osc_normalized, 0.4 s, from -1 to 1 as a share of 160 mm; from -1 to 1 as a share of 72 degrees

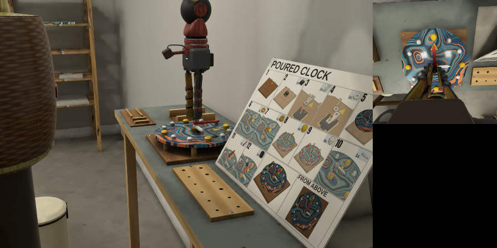R 573 -20 104, 0 0 -100, -2 -100 0, 13. Base. Camera 200 -1029 369, 31 91 -27, 95 -32 -1

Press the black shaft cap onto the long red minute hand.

[0.004, -0.002, -0.048, 0.000, 0.000, 0.000, 1.00, 0.000, 0.000, 0.000]
